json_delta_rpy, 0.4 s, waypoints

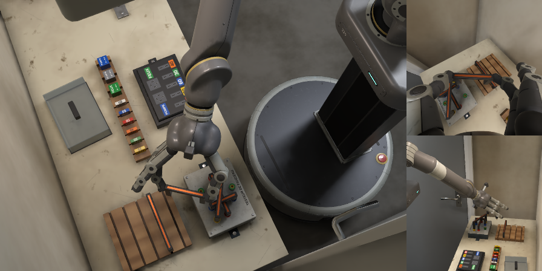R 630 124 205, 44 57 -69, 79 -61 0, 84, tips 0 -58 176, 30 99 175, 0 50 177, -30 94 176. Camera 691 348 1256, -13 -29 -95, -91 41 0

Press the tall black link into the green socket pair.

{"arm": {"position": {"x": -76.7, "y": -4.9, "z": -25.6}, "rotation": {"roll": 0.6, "pitch": 0.2, "yaw": 17.3}, "grip": 0.46, "thumb": {"thumb_x": 0.0, "thumb_y": 49.3, "thumb_z": -12.2}, "index": {"index_x": 0.0, "index_y": -0.4, "index_z": 0.2}, "middle": {"middle_x": 0.0, "middle_y": -68.2, "middle_z": -29.9}, "ring": {"ring_x": 0.0, "ring_y": -0.3, "ring_z": 0.0}}}
